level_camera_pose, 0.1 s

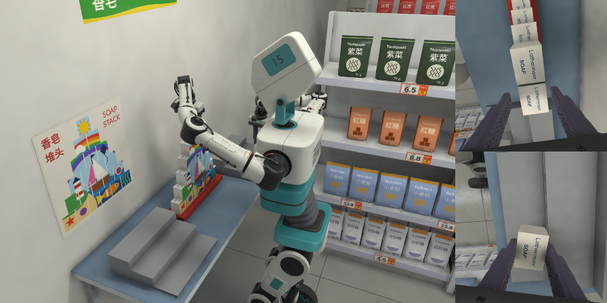R 160 931 1790, 0 100 0, -79 0 61, 46. L -171 715 1497, 7 98 16, -91 0 42, 66. Base. Camera 1059, -1 48 88, 100 2 0
R540733698500600500421500561046 L457679624507598516409500542066 B500500500

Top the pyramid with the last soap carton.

R533724691500600500420500560040 L456676616507598516409500542106
